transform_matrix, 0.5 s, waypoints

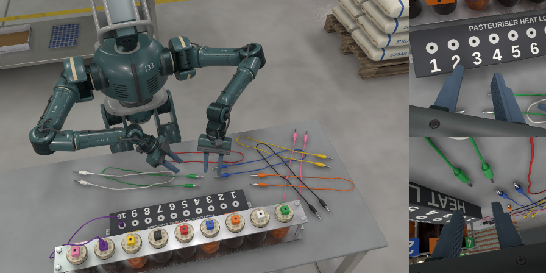R 452 71 919, 37 61 -70, -86 51 -1, 36. L 562 173 993, 43 -23 -87, -47 -88 0, 36. Base. Camera 1269 -80 2050, -62 20 -76, 31 95 -1
right matrix: -0.351 -0.862 0.366 0.452 -0.608 0.507 0.611 0.071 -0.712 -0.008 -0.702 0.919; gripper: 0.036
left matrix: 0.770 -0.471 0.431 0.562 -0.412 -0.882 -0.230 0.173 0.488 -0.001 -0.873 0.993; gripper: 0.036
base: 0.000 0.000 0.000

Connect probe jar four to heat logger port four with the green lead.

right matrix: -0.350 -0.862 0.367 0.451 -0.607 0.507 0.612 0.070 -0.714 -0.008 -0.701 0.920
left matrix: 0.770 -0.471 0.431 0.561 -0.413 -0.882 -0.228 0.172 0.487 -0.003 -0.873 0.994
base: 0.001 0.014 0.087
